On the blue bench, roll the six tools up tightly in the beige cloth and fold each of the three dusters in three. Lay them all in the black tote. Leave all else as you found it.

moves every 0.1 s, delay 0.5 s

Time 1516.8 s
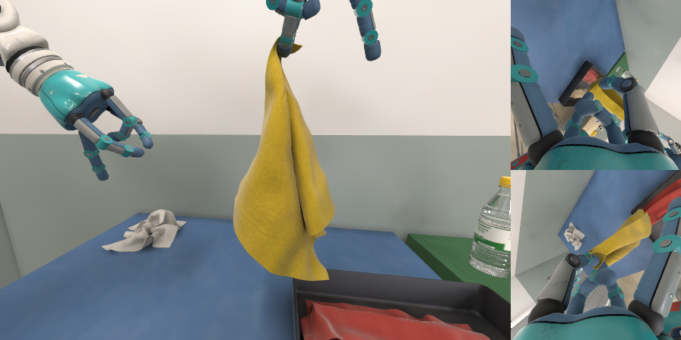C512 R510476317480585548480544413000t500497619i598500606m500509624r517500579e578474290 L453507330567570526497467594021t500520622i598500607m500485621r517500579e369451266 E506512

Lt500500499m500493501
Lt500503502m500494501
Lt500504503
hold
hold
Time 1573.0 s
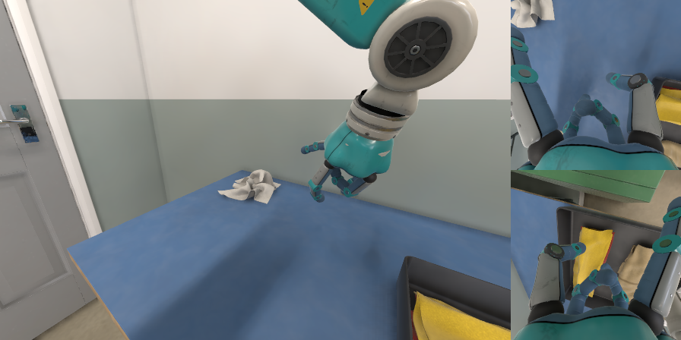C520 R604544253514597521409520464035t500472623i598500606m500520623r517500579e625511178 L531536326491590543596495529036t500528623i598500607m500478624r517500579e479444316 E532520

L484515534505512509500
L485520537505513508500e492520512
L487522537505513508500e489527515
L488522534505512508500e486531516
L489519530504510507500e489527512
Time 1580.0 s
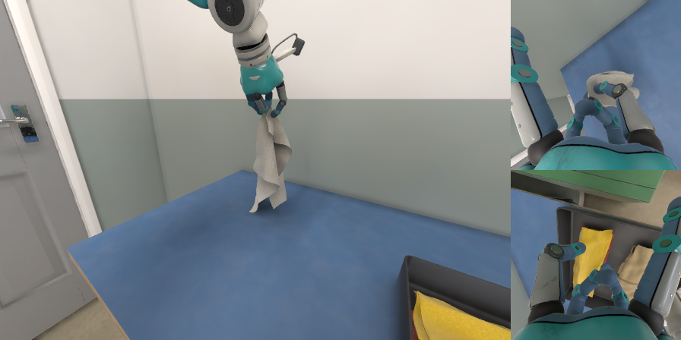C520 R604544253514597521409520464035t500472623i598500606m500520623r517500579e625511178 L511502363529577557591496459001t500505621i598500607m500491623r517500579e429432323 E532520

L517469474501502499500
L517470474
L516470474501501499500
L516470474501501499500e512484485
L515472476501501499500e511485485
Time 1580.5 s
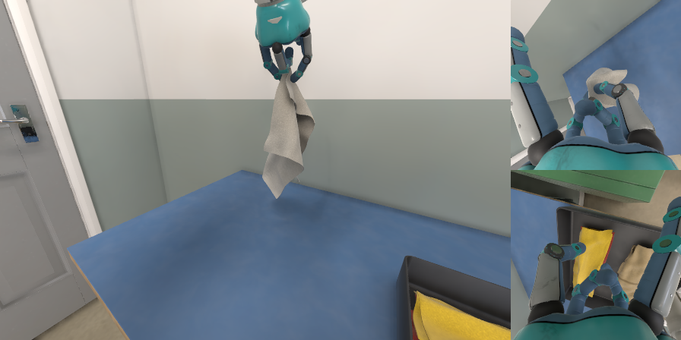C520 R604544253514597521409520464035t500472623i598500606m500520623r517500579e625511178 L519485350532575557590495457001t500505621i598500607m500491623r517500579e434423317 E532520

L513474479e510488488
L510480484500501499500e508491491
L507486489e505494494
L503492494
hold
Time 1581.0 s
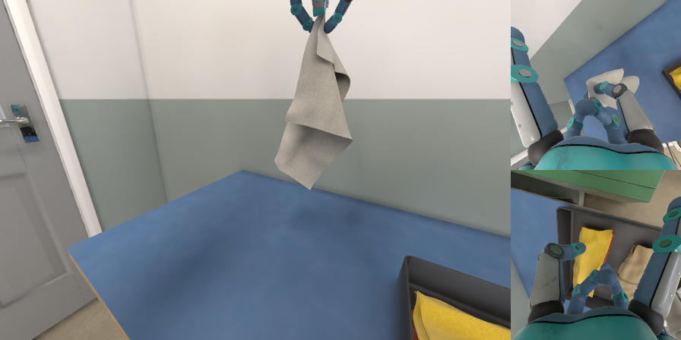C520 R604544253514597521409520464035t500472623i598500606m500520623r517500579e625511178 L529469335535574558589494454001t500505621i598500607m500491623r517500579e440415309 E532520

hold
hold
hold
hold
hold
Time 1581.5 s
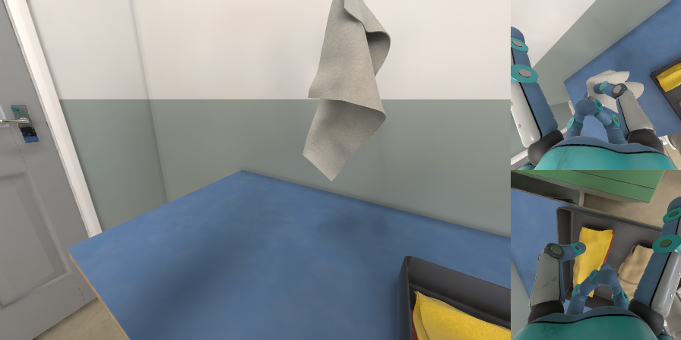C520 R604544253514597521409520464035t500472623i598500606m500520623r517500579e625511178 L533462329536574557588493453001t500505621i598500607m500491623r517500579e443412307 E532520

hold
E489493
E465478
E437461
E420450
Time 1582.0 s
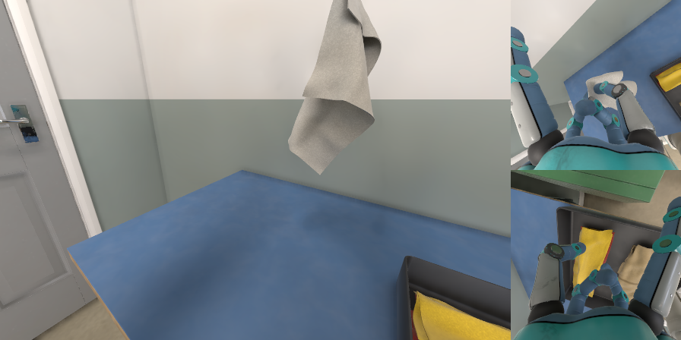C520 R604544253514597521409520464035t500472623i598500606m500520623r517500579e625511178 L533462329536574557588493453001t500505621i598500607m500491623r517500579e443412307 E532520

E423452
E447466
hold
hold
hold
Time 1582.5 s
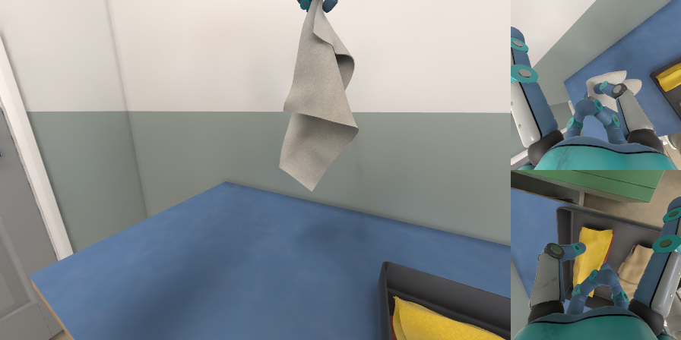C516 R601546262512597522412520457035t500472623i598500606m500520623r517500579e628513189 L523464332531574560592493461001t500505621i598500607m500491623r517500579e435414302 E522514

hold
hold
hold
hold
hold
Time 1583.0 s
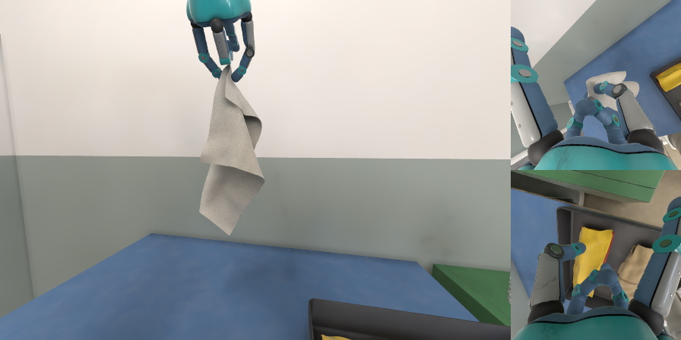C506 R584552292504597524430520432035t500472623i598500606m500520623r517500579e632519231 L488470334511574567599493491001t500505621i598500607m500491623r517500579e414420279 E509506

hold
hold
hold
hold
hold
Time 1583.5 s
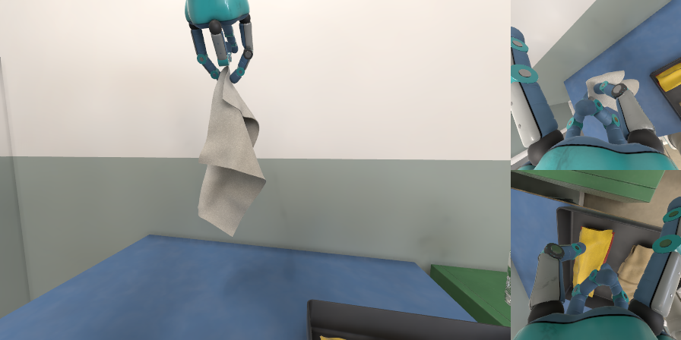C506 R583552293504597524430520431035t500472623i598500606m500520623r517500579e632519232 L487470334511574567599493492001t500505621i598500607m500491623r517500579e414420278 E509506

hold
hold
hold
hold
hold
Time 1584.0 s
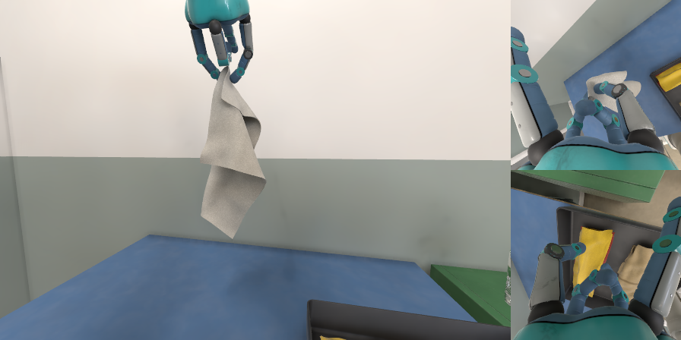C506 R583552293504597524430520431035t500472623i598500606m500520623r517500579e632519232 L488470334511574567599493492001t500505621i598500607m500491623r517500579e414420278 E509506

hold
hold
hold
hold
hold
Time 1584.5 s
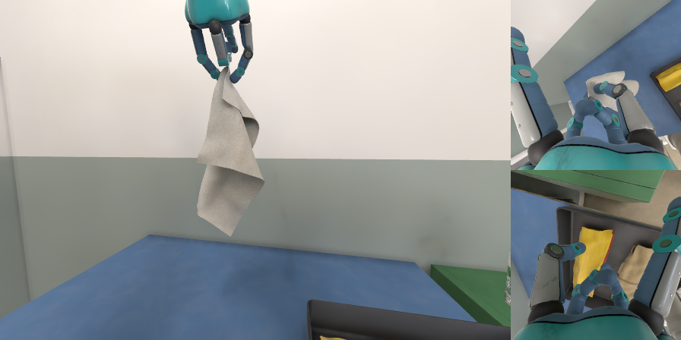C506 R583552293504597524430520431035t500472623i598500606m500520623r517500579e632519232 L488470334511574567599493492001t500505621i598500607m500491623r517500579e414420278 E509506

hold
hold
hold
hold
hold
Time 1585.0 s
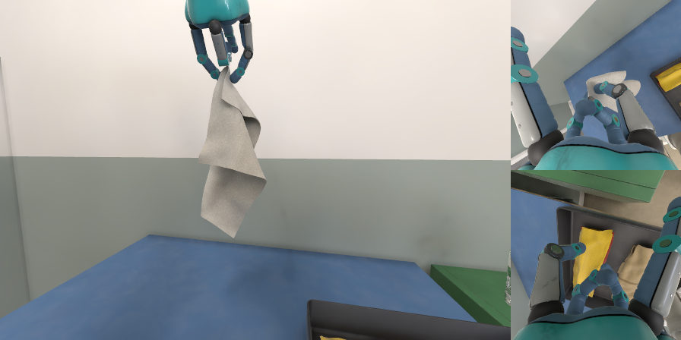C506 R583552293504597524430520431035t500472623i598500606m500520623r517500579e632519232 L488470334511574567599493492001t500505621i598500607m500491623r517500579e414420278 E509506

hold
hold
hold
hold
hold
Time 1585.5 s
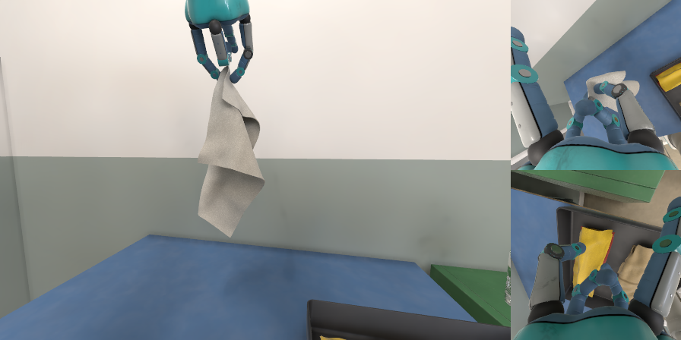C506 R583552293504597524430520431035t500472623i598500606m500520623r517500579e632519232 L487470334511574567599493492001t500505621i598500607m500491623r517500579e414420278 E509506

hold
hold
hold
hold
hold
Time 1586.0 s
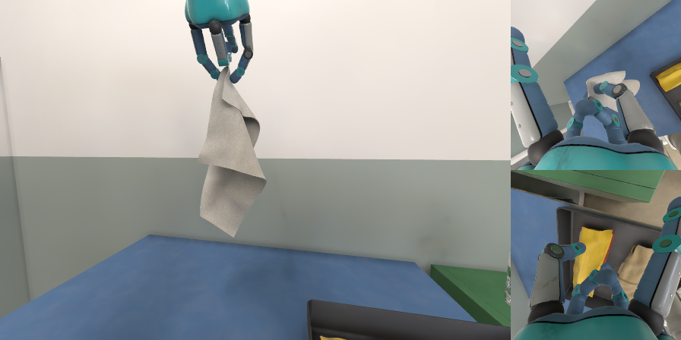C506 R583552293504597524430520431035t500472623i598500606m500520623r517500579e632519232 L487470334511574567599493492001t500505621i598500607m500491623r517500579e414420278 E509506

hold
hold
hold
hold
hold
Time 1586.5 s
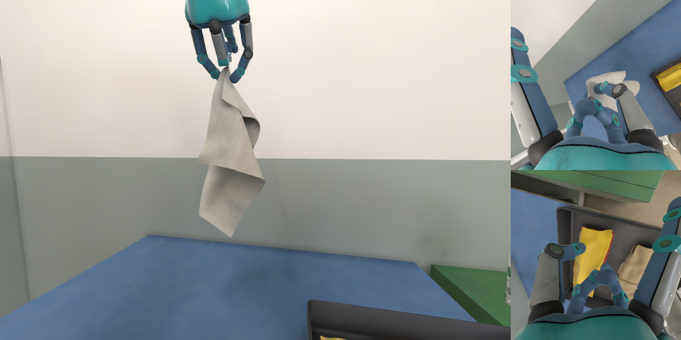C506 R583552293504597524430520431035t500472623i598500606m500520623r517500579e632519232 L488470334511574567599493492001t500505621i598500607m500491623r517500579e414420278 E509506

hold
hold
hold
hold
R500498500500500501500
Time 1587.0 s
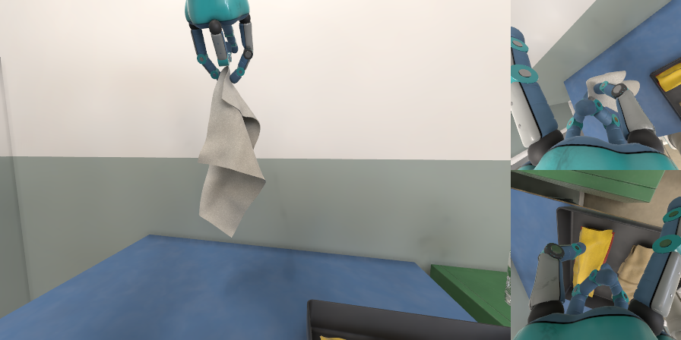C506 R583552293504597524430520431035t500472623i598500606m500520623r517500579e632519232 L487470334511574567599493492001t500505621i598500607m500491623r517500579e414420278 E509506

R498493501502499503500 L501498499
R497488502503498506500 L503497499
R495481504505496510500 L505495498
R493475506507495513500 L506495498
R490472508507495514500 L506495498
R488473509507495514500 L506495498
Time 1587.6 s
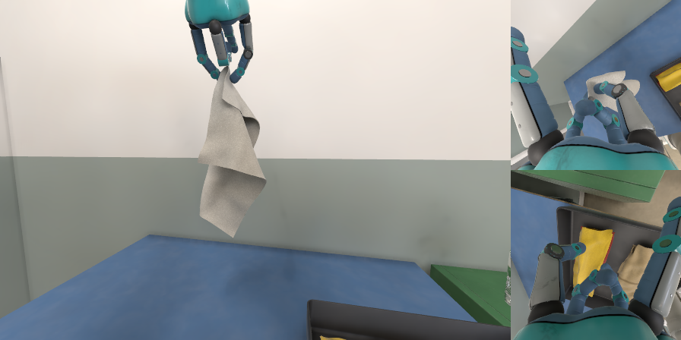C506 R583551293503597525430520431035t500472623i598500606m500520623r517500579e632519232 L488470334511574567599493492001t500505621i598500607m500491623r517500579e414420278 E509506

R486478509507495515500 L506495498
R487484508507495515500 L506495498
R489489506507495514500 L506494498501500500500
R490493505507495514500 L506494498
R490495505507495514500 L506495498
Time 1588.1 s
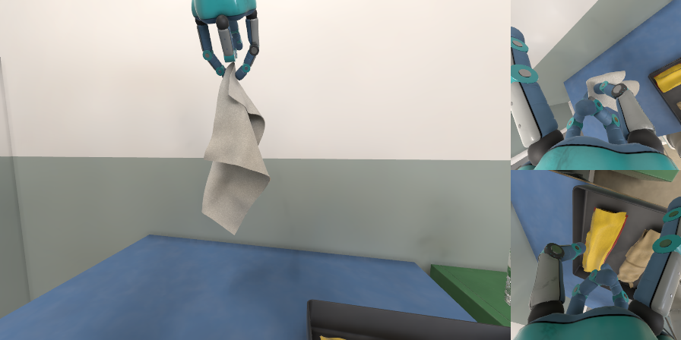C506 R578538297478591536433512427035t500472623i598500606m500520623r517500579e634517229 L491468334511574567599493492001t500505621i598500607m500491623r517500579e416419278 E509506

R489495505507495514500 L506495499
R487494506507495515500 L506495499
R486494507507496515500 L506495498
R486494507507496514500 L506495498
R486494507507495514500 L506495498
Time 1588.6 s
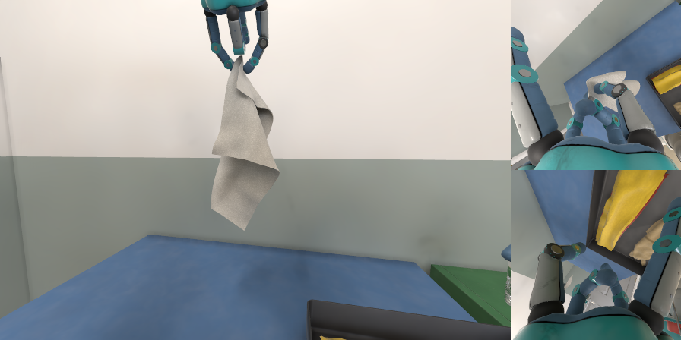C506 R571533301451576543438504422035t500472623i598500606m500520623r517500579e632523224 L494466333511573567599493492001t500505621i598500607m500491623r517500579e420419278 E509506

R486495507507495514500 L506495498
R486495507507495514500 L506494499
R486495507507495514500 L506494498
R487495507507495514500 L506495498
R487496506507495515500 L506495498
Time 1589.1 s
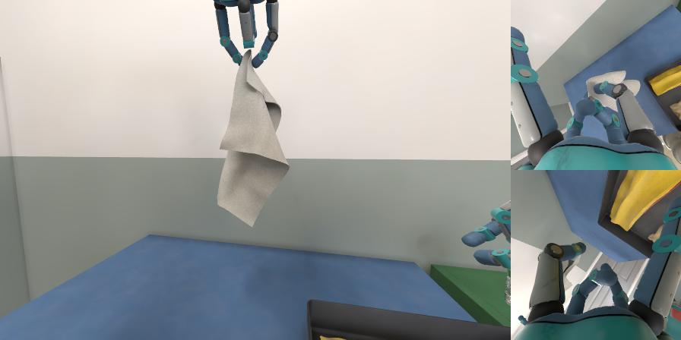C506 R563530305431556546444499417035t500472623i598500606m500520623r517500579e626534222 L497464333510573567599493492001t500505621i598500607m500491623r517500579e423418278 E509506

R486497506507495515500 L506495498
R483497508507495514500 L506494498
R479497510507495514500 L506494499
R474498512507495514500 L506495499
R470500513507495514500 L506495498
